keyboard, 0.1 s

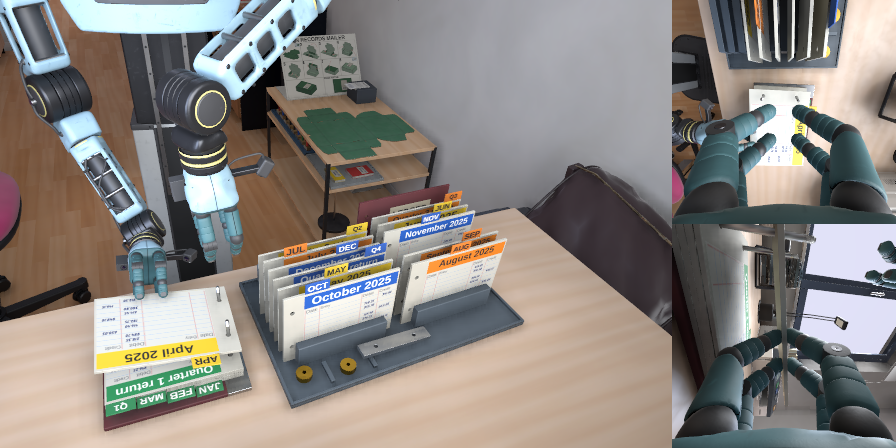R -277 607 598, 36 -9 -93, 9 -99 13, 0, tips 18 -7 130, 19 7 131, -19 8 130, -19 -7 130. L -143 459 565, 6 100 2, 40 -1 -92, 16, tips 18 16 130, 19 -16 131, -19 -17 131, -19 16 131. Base. Camera 1438, 4 59 81, 100 -6 0

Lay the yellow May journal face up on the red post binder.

R> d1 f5 thumb 0 -1 1 L> d31 f1 w7 j1
